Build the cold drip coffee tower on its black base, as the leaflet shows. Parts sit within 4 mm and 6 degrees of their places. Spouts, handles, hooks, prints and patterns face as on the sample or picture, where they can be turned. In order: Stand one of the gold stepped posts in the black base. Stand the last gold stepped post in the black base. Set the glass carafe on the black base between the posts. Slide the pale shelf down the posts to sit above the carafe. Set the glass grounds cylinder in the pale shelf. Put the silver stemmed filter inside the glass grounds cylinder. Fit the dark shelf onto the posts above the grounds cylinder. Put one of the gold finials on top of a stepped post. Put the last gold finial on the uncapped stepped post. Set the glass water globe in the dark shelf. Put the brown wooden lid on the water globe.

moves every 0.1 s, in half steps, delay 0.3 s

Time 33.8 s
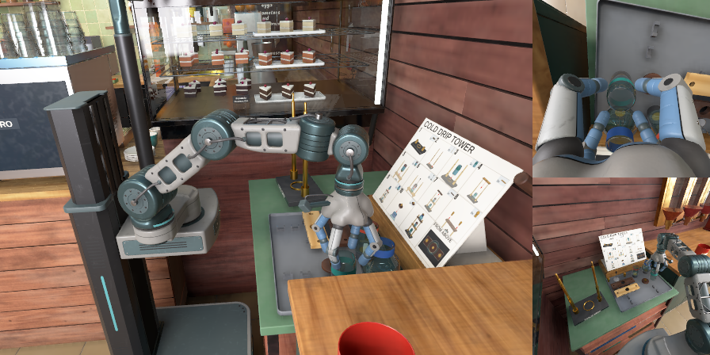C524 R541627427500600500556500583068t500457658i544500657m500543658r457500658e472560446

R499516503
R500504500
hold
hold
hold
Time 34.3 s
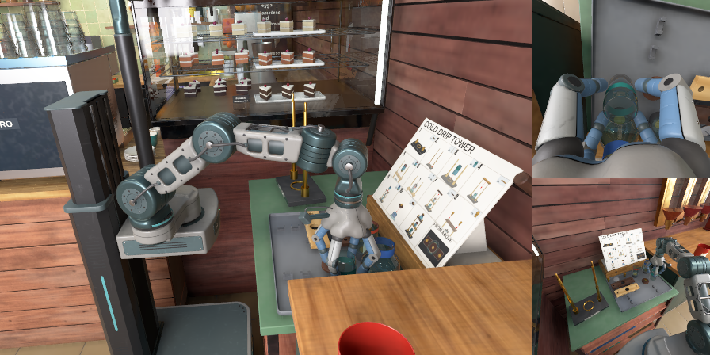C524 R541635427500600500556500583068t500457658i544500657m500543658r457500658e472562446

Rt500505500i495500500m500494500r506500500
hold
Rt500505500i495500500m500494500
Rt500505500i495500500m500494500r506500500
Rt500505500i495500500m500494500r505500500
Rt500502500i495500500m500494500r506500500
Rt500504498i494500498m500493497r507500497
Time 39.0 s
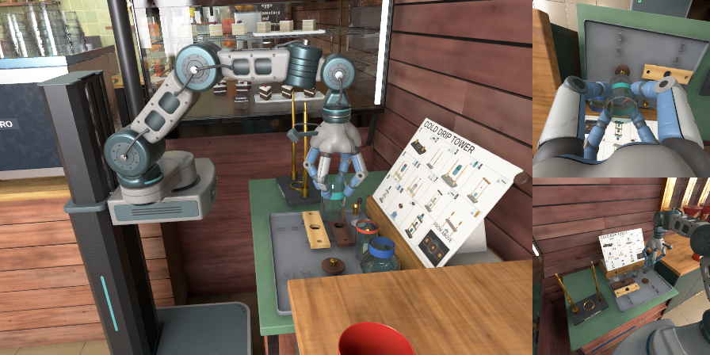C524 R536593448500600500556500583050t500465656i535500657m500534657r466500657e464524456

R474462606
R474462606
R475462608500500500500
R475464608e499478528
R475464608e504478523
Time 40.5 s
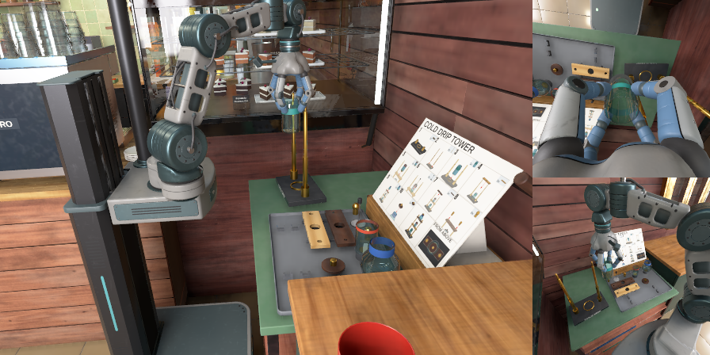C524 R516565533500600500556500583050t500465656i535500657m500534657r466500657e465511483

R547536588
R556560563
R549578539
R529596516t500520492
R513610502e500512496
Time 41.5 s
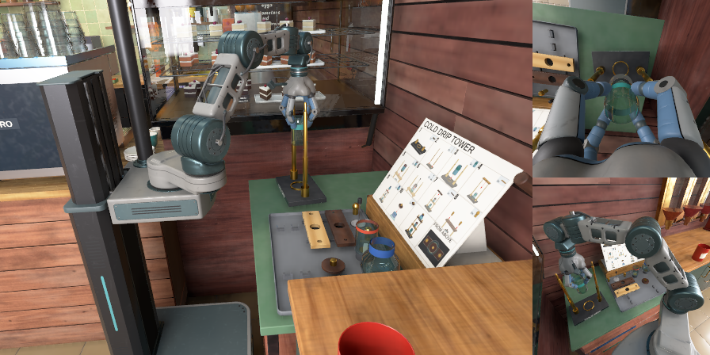C524 R526591566500600500556500583050t500465656i535500657m500534657r466500657e483522508

R501598497e511536515
R499574498e506532510
R499546498
R499522498
hold
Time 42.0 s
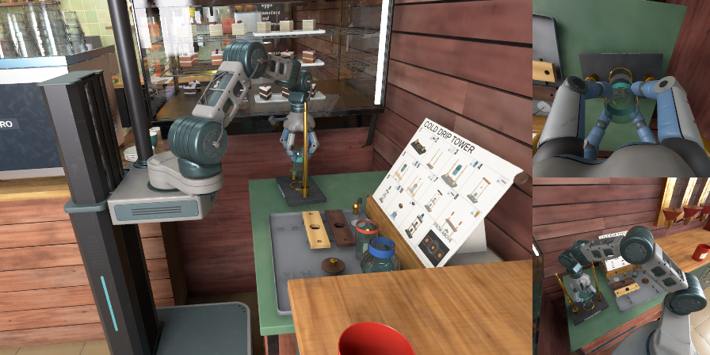C524 R526618565500600500556500583050t500465656i535500657m500534657r466500657e486530512

R500498500
hold
hold
hold
R500504500
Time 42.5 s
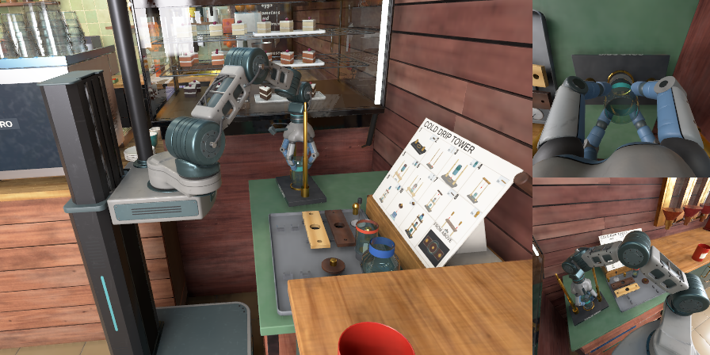C524 R526627565500600500556500583050t500465656i535500657m500534657r466500657e486532513

R502508499
R502512499
R500512500
R500514500
R500512500
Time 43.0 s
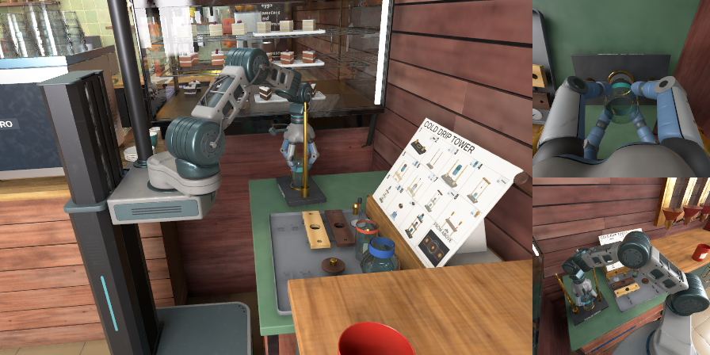C524 R526628565500600500556500583050t500465656i535500657m500534657r466500657e486533513

hold
R500502500
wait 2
Rt500510497i483500494m500482493r517500494
R500500500t500500501i499500500m500500501r499500500
R500498500t500498500i502500500m500502500r498500500
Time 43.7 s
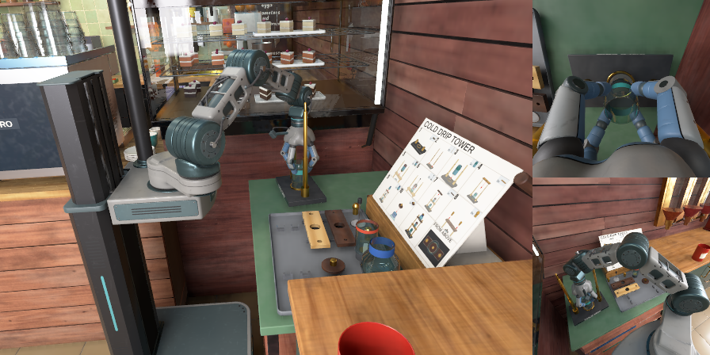C524 R526631565500600500556500583050t500465657i535500657m500534657r466500657e487534513

R500496500t500496500i504500500m500504500r496500500
R500482500t500490500i510500500m500512500r489500500
R500462500t500478500i521500500m500523499r479500500
R500432500t500483500i517500500m500518500r482500500
R500408500t500490500
R500392500
R500386500e488470484
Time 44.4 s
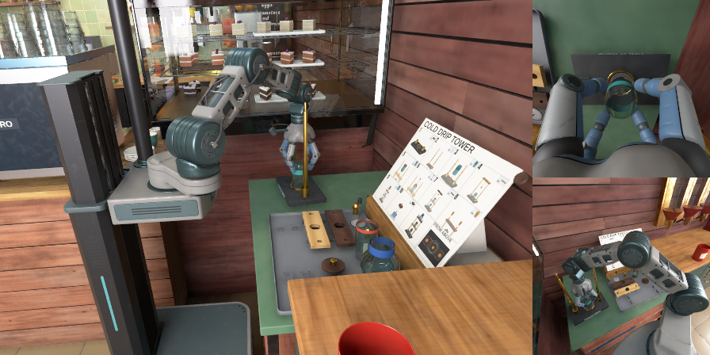C524 R526627565500600500556500583074t500453657i546500657m500546658r454500658e486532513

R500384500e489478485
R500384500e495476491
R500386500
R501386502
R501386497
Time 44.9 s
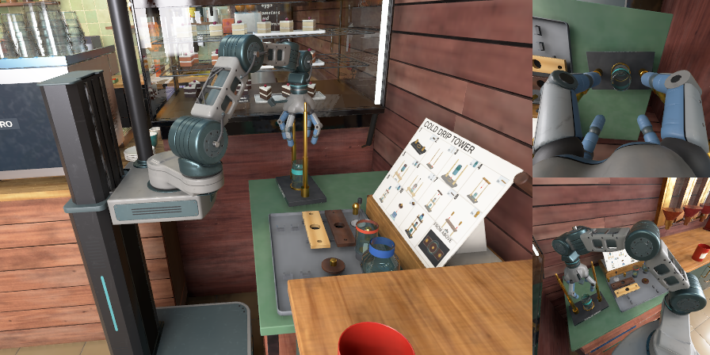C524 R526599565500600501556499583095t500443657i557500657m500557658r443500657e483523508

R501386490498502501500
R503392473e499458494
R505404451498504501500
R507434423
R510464398500504500500
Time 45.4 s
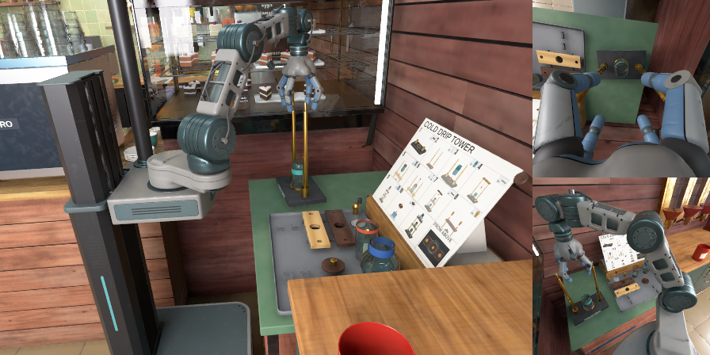C524 R526572565500600501556499583095t500443657i557500657m500557658r443500657e483517507

R513496387
R512520390500502500500
R515544400498502501500
R514564410498504501500
R510582423
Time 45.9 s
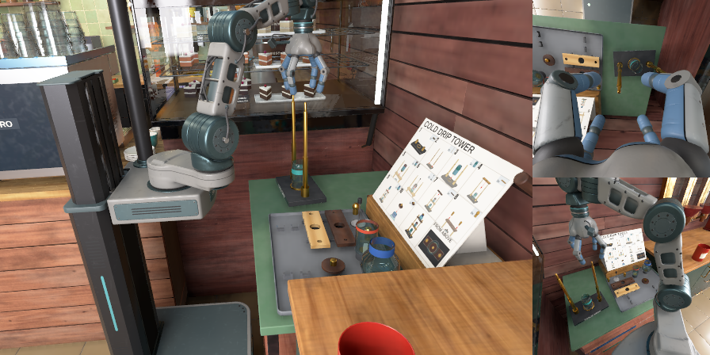C524 R528554543500600501559499581095t500443657i557500657m500557658r443500657e479509495

R506594437500504500500
R505600442
R502602446500504500500
R501602449500504500500
R501602449
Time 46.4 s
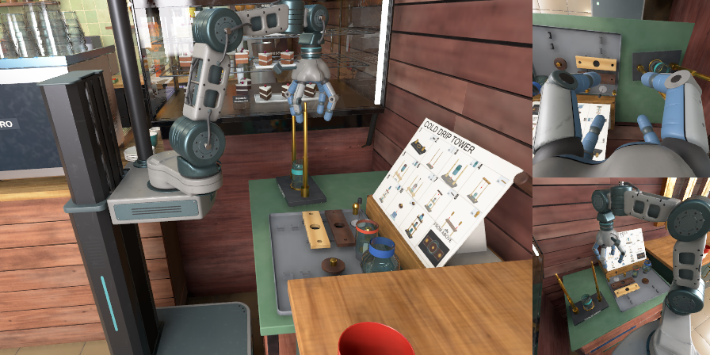C524 R531572521500600500561500579095t500443657i557500657m500557658r443500657e472508481

R499602450499504498500e505518488
R498602451
R498602451501504497500
R500604454502504499500
R499606457500504500500
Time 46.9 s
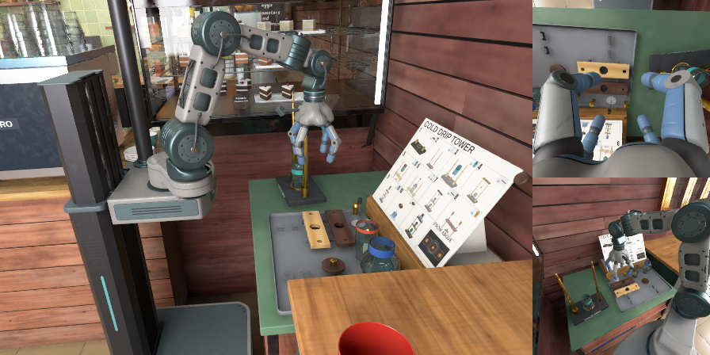C524 R532597509499600500563500577095t500443657i557500657m500557658r443500657e471511477

R498606460500504500500
R499602466
R500594475499502498500
R499572487499502498500e531534506
R499546494e518524504
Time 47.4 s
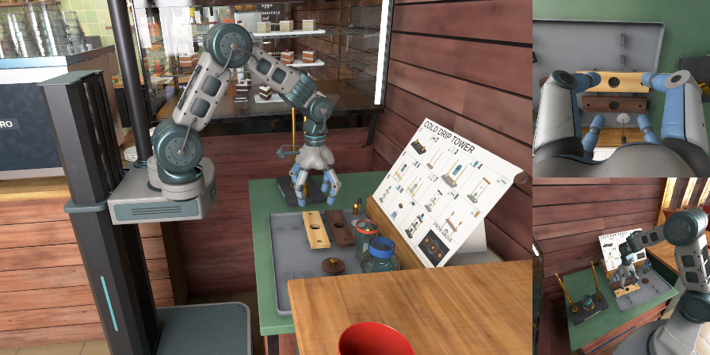C524 R531627496500600500566500575095t500443657i557500657m500557658r443500657e479517476

R499522498e508512502
Re500504500
hold
hold
hold
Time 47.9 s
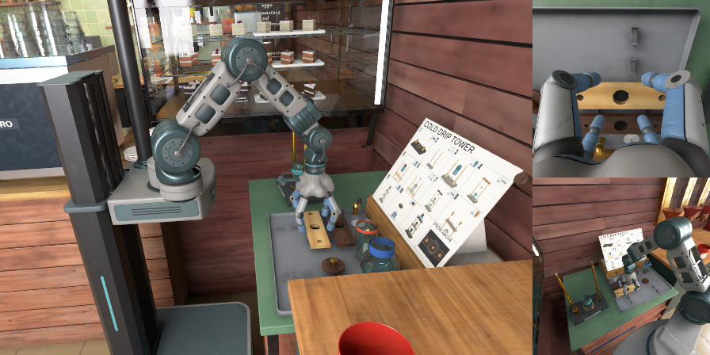C524 R531644492500600500567500574095t500443657i557500657m500557658r443500657e487524477

R500512500
R500524500
R500526500
R500522500
R500512500
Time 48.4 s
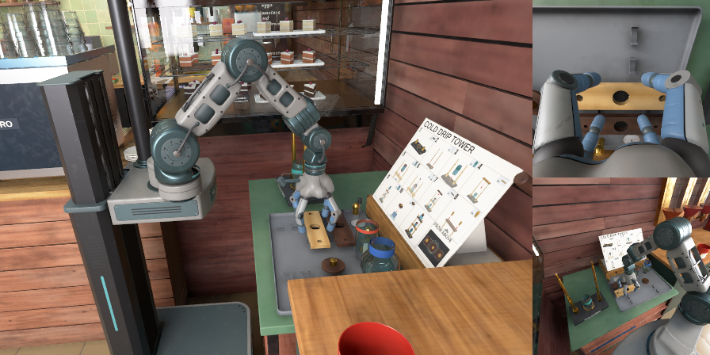C524 R531645492500600500567500574095t500443657i557500657m500557658r443500657e487525478

hold
R500500500
hold
hold
Rt500505500i495500500m500495500r505500500
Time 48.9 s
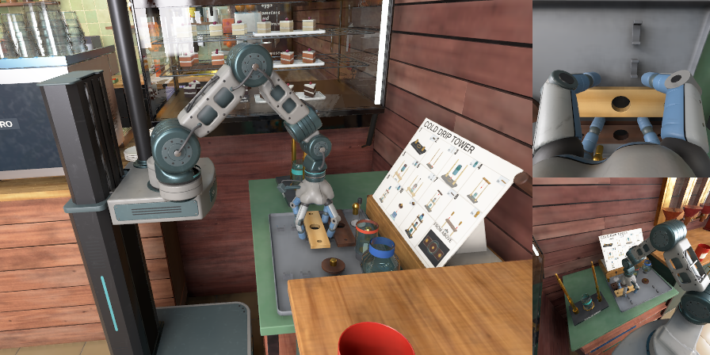C524 R531650492500600500567500574095t500443657i557500657m500557658r443500657e490528478

R500500500
Rt500505500i495500500m500495500r505500500
Rt500505500i495500500m500495500r505500500
Rt500505500i495500500m500495500r505500500
Rt500501500i495500500m500495500r505500500
Rt500504499i494500499m500493499r507500499
Rt500512497i482500496m500481495r519500496
Rt500520495i470500492m500470491r530500492
Rt500521494i468500490m500468490r532500490
R500490500t500520495
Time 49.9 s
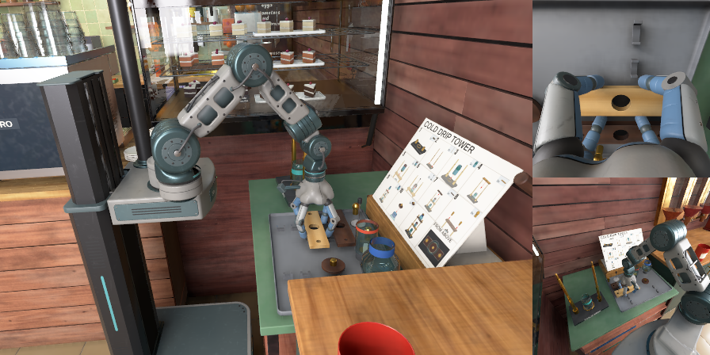C524 R531650492500600500567500574081t500450657i550500657m500551658r449500658e489528478

R501472502
R505448509
R512422516500498500500
R519406526500496500500
R525402536500496500500
R526402543501496502500
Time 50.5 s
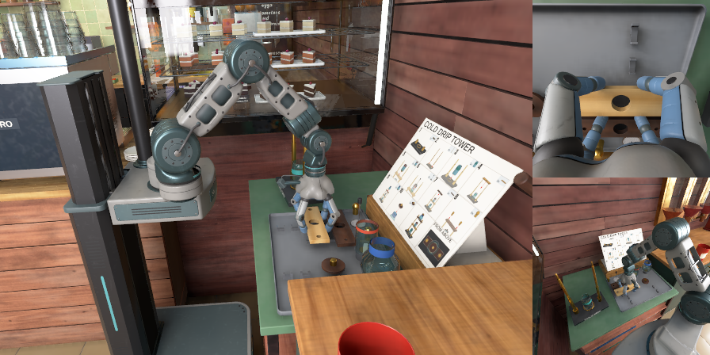C524 R531646492500600500567500574077t500452656i548500657m500549657r451500657e487524478

R528400546501496502500
R527400544500496500500
R527402544500496500500
R526400543498496501500
R523400542498496501500e504496516
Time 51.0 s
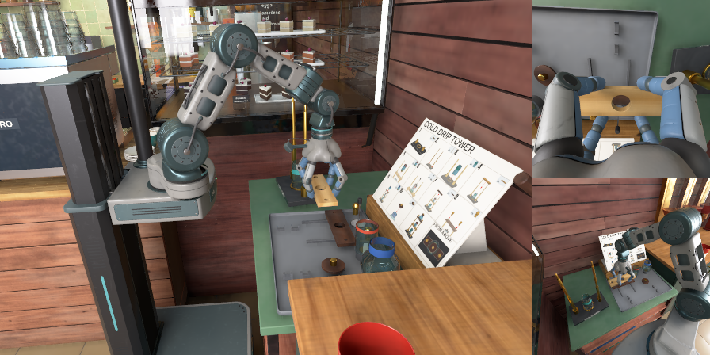C524 R538618502500600500565500576077t500452656i548500657m500549657r451500657e481516479

R520398544500496500500e506500515
R517400543500496500500
R515400544500496500500
R511402549
R503404555500496500500
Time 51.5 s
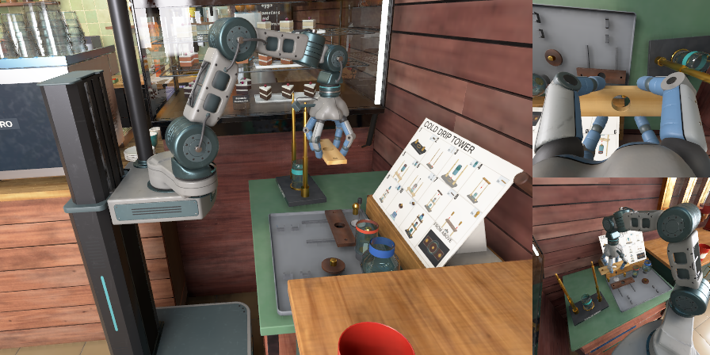C524 R544592513500600500562500579077t500452656i548500657m500549657r451500657e480513482

R497406561
R491416569500498500500
R479426578500498500500
R468442587500496500500
R458458592
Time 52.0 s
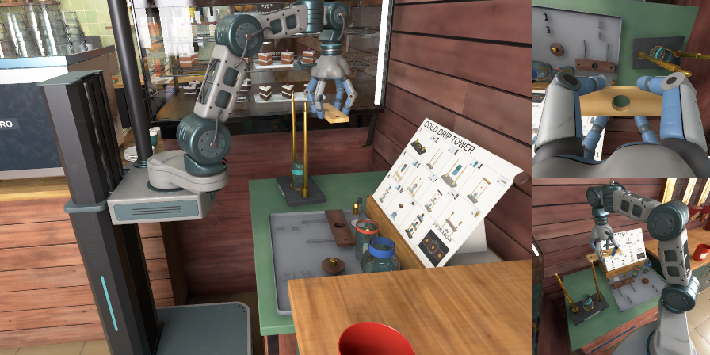C524 R545566527500600500559500580077t500452656i548500657m500549657r451500657e484512490

R449478597
R444494596500498500500
R446510588500496500500
R451528573
R466538549
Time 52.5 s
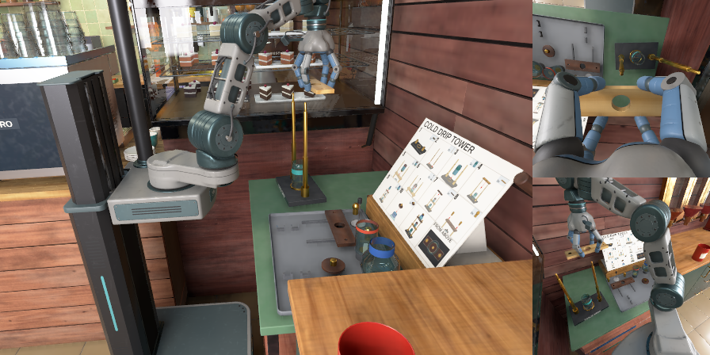C524 R536552549500600500558500582077t500452656i548500657m500549657r451500657e486511504

R483538523
R496528505e497506495
R500514500e501508497
hold
hold
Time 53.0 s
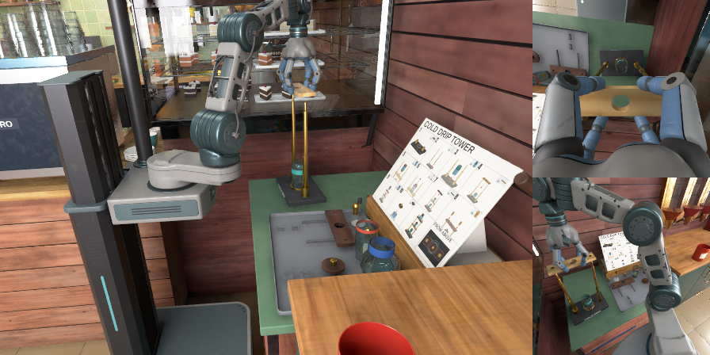C524 R526558565501600500557500582077t500452656i548500657m500549657r451500657e484512510

hold
hold
R501502497500498500500
R501504497
R499506498
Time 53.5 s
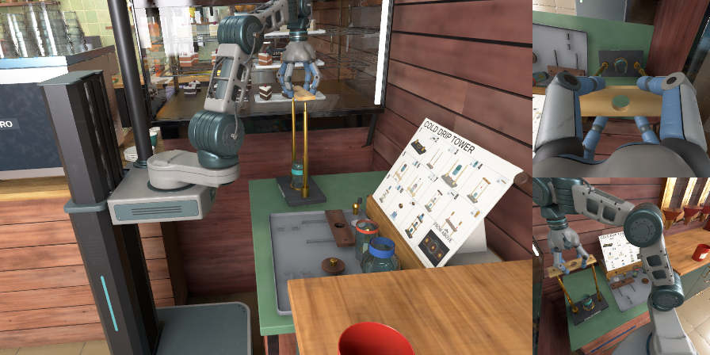C524 R526561565500600500557500582077t500452656i548500657m500549657r451500657e484513509

R499508498
R499516498
R499524498
R500530500
R500532500
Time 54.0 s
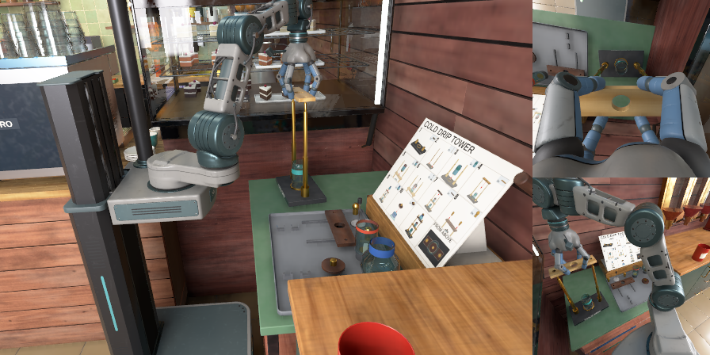C524 R526562565500600500556500583077t500452656i548500657m500549657r451500657e483513509

R500530500
R500526500
R500516500
hold
hold
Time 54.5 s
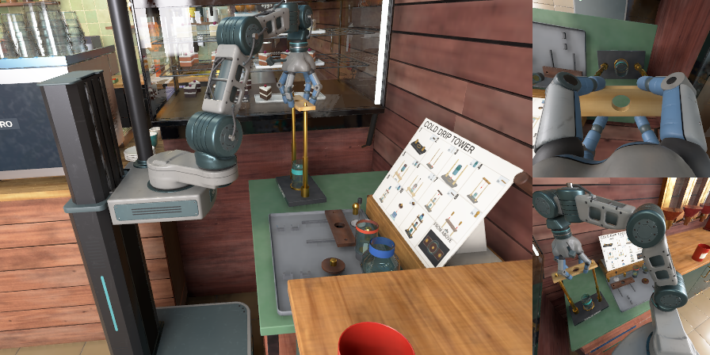C524 R526570565500600500556500583077t500452656i548500657m500549657r451500657e483513508

hold
R499518498
R499542498
R500568500
R500586500
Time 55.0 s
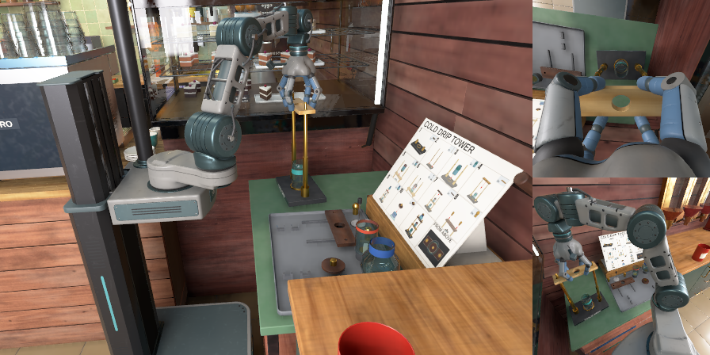C524 R526572565500600500556500583077t500452656i548500657m500549657r451500657e483514507

R500596500
R500596500
R500592500
R499584498
R499564498
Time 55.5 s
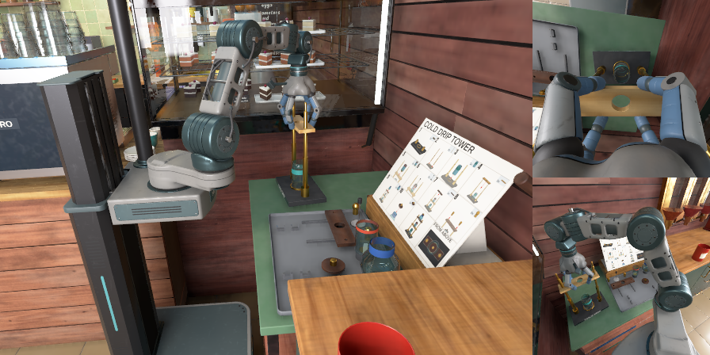C524 R526590565500600500556500583077t500452656i548500657m500549657r451500657e483516508

R499542498
R500520500
hold
hold
Rt500514497i477500493m500476493r524500493
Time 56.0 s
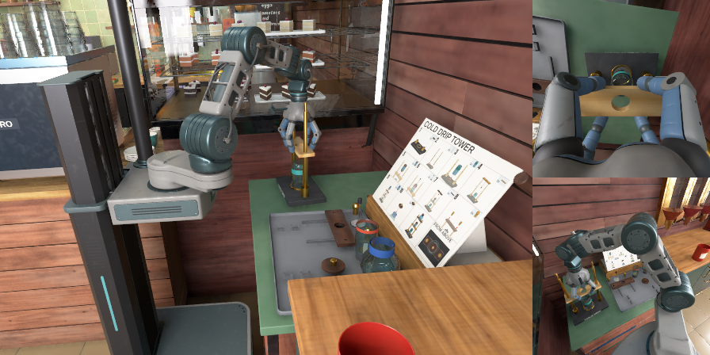C524 R526610565500600500556500583077t500452656i548500657m500549657r451500657e485519511

R500498500t500505499i492500498m500492498r508500498
Rt500499500i501500500m500501500r499500500
R500496500t500497500i503500500m500503500r497500500
R500494500t500495500i505500500m500505500r495500500
R500492500t500491500i509500500m500508500r492500500
R500482500t500491501i509500500m500509500r491500500
R500464500t500495500i505500500m500505500r495500500
R500434500t500499500m500501500r499500500
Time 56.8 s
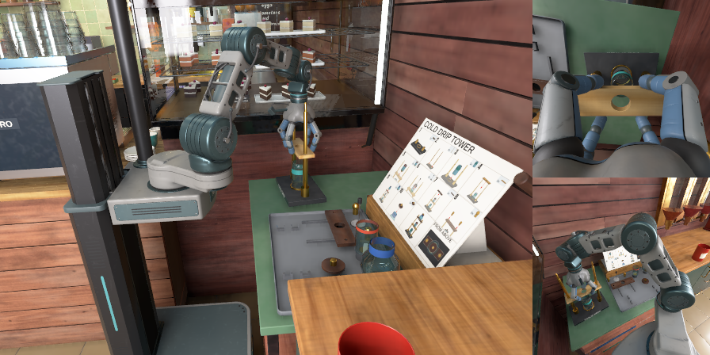C524 R526609565500600500556500583087t500447657i552500657m500553657r447500657e485519511

R498408501t500501500
R500390500
R500386500
R502384499
R503386496
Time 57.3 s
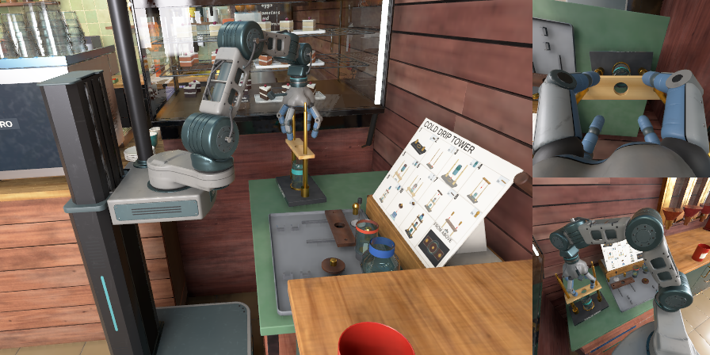C524 R526593565501600500556499583098t500441657i559500657m500559657r441500657e483516508

R507388487
R512394473
R523416443
R533446420
R541482401
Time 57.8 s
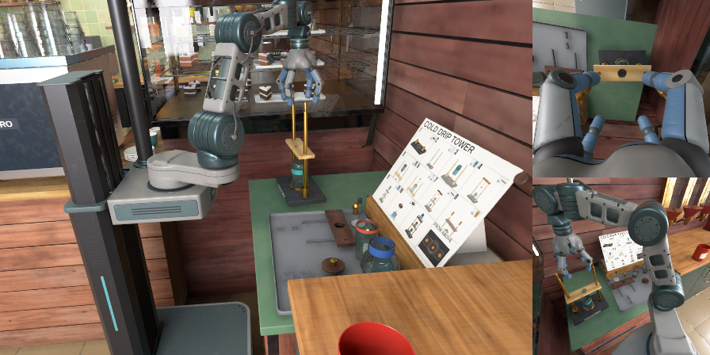C524 R527563563500600501556499583098t500442657i559500657m500559657r441500657e482511507

R543510396
R543528396
R541536397
R539542398
R537546402
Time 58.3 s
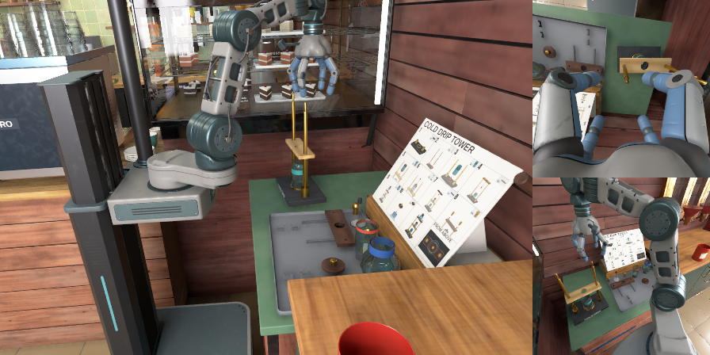C524 R536556540500600500556500583098t500442657i559500657m500559657r441500657e482510498

R535552403
R536556404
R534558405
R531562407
R528566411
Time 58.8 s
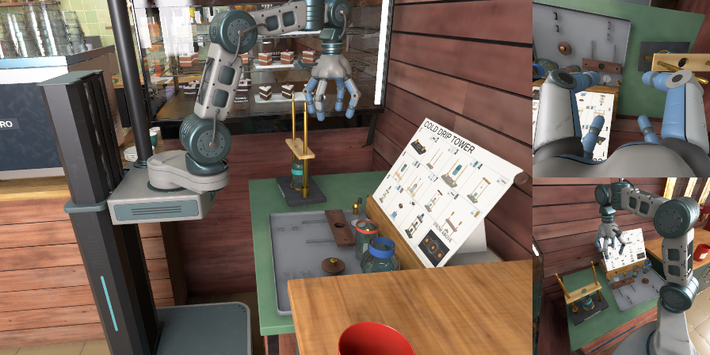C524 R546568514500600500556500583098t500442657i559500657m500559657r441500657e481510485

R526568412
R526570415
R526574415
R524578416500502500500
R520578418
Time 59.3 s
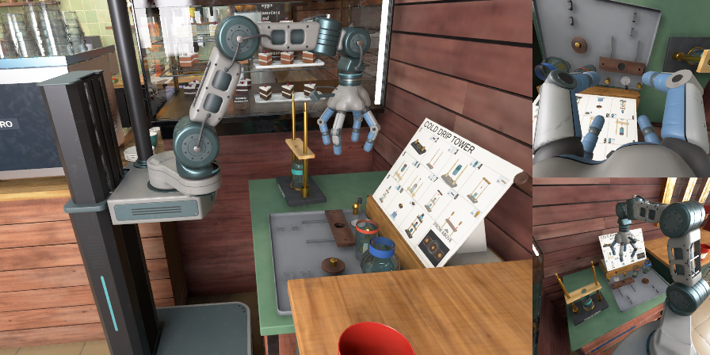C524 R554585490500600500556500583098t500442657i559500657m500559657r441500657e483512477

R519582423
R518584426
R518584433
R514580444
R508564466
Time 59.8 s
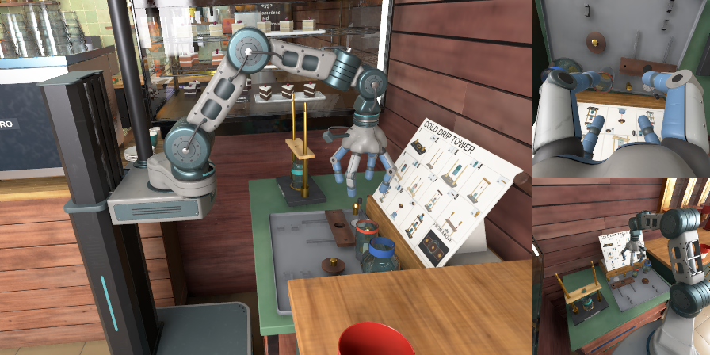C524 R560607469499600501556500583098t500442657i559500657m500559657r442500657e491518469

R503542485
R501520497
hold
hold
hold
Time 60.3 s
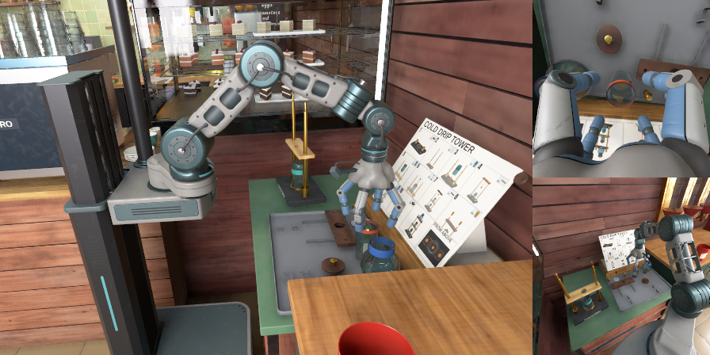C524 R562623459500600500556500583098t500442657i559500657m500559657r442500657e498526463

hold
R500510500t500506500i494500500m500494500r506500500
R500522500t500503500i496500500m500496500r504500500
R500528500t500509499i486500499m500486499r514500499
R498526501t500505500i495500500m500495500r505500500
R499524503t500505500i495500500m500495500r505500500
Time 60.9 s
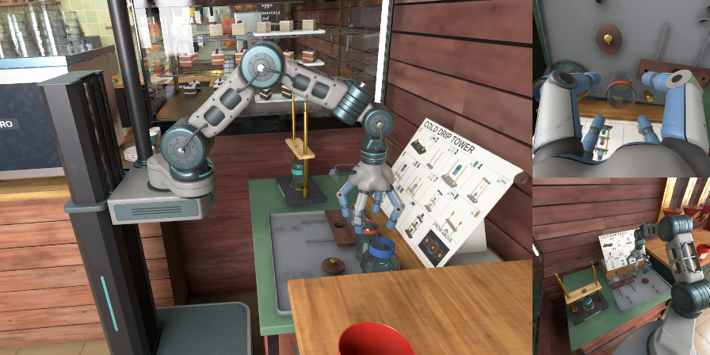C524 R562624459500600500556500583096t500443657i558500657m500558657r442500657e498526463

R501522502t500503500i495500500m500495500r505500500
Rt500511498i482500497m500482496r518500496
R500504500t500504500i494500500m500493499r507500499
Rt500498501i504500501m500504501r496500501
Rr490500502
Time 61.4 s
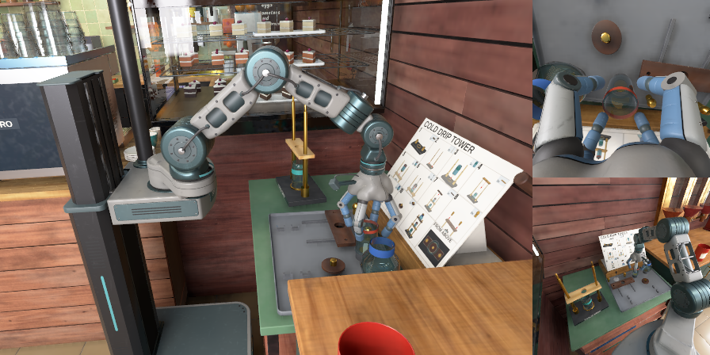C524 R562631459500600500556500583075t500452657i547500657m500546657r454500657e501529463

hold
Rt500499500
Rt500505500i495500500m500495500r505500500
Ri495500500m500495500r505500500
Rt500505500i495500500m500495500
Rt500505500i495500500m500495500r505500500
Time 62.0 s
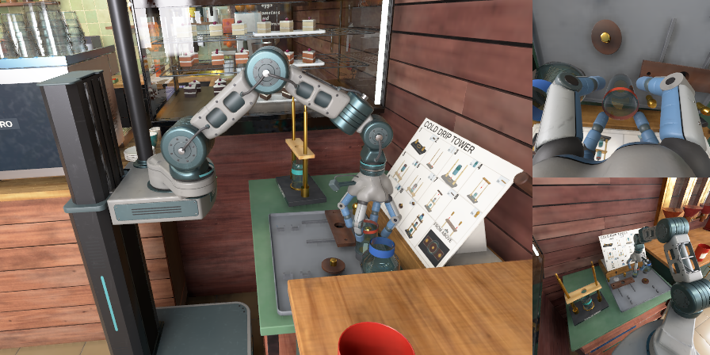C524 R562631459500600500556500583075t500452657i547500657m500547657r453500657e501529463

Rt500505500i495500500m500495500
Rt500505500i495500500m500495500r504500500
Rt500505500i495500500m500495500r504500500
Rt500505500i495500500m500495500r504500500
Rt500501500i495500500m500495500r504500500
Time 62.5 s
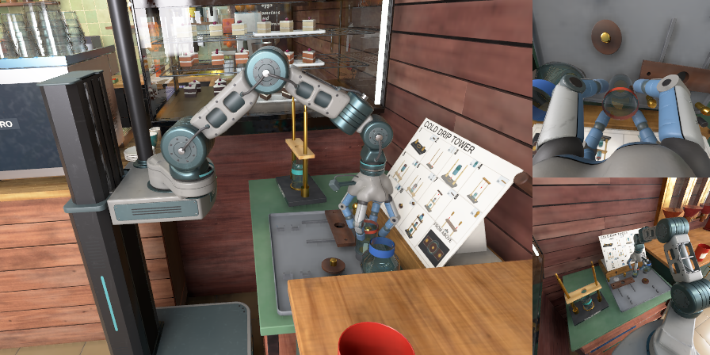C524 R562631459500600500556500583062t500459657i541500657m500540658r459500657e501529463

Rt500504499i494500498m500494498r505500499
Rt500512495i482500493m500481492r518500493
Rt500521491i471500486m500470486r529500487
R500490500t500522490i468500484m500467483r533500484
R500472500t500521491m500467484r532500485
R500450512i469500485e480482505
R495432532e473474513
R491422558e471468526
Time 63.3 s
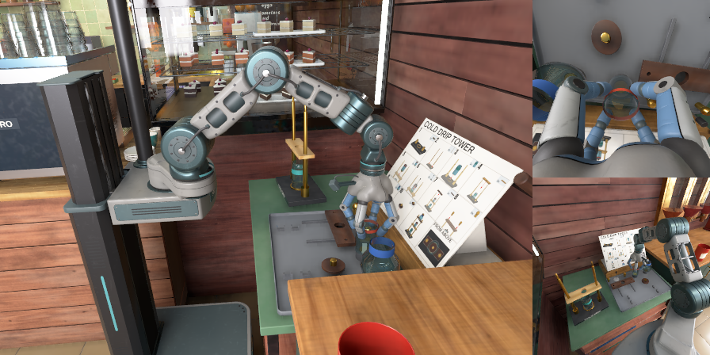C524 R562631459500600500556500583050t500466656i534500657m500535657r465500657e501529463

R489420575
R489422586
R488424589
R487426592
R485428593
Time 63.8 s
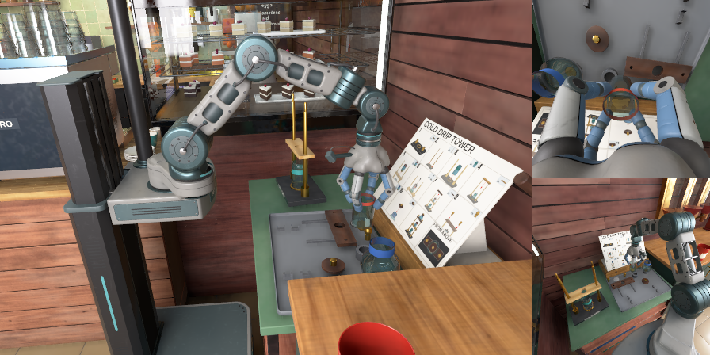C524 R561616467500600500556500583050t500466656i534500657m500534657r465500657e494522468

R486430595
R486430595
R485432593
R484432594
R482432595
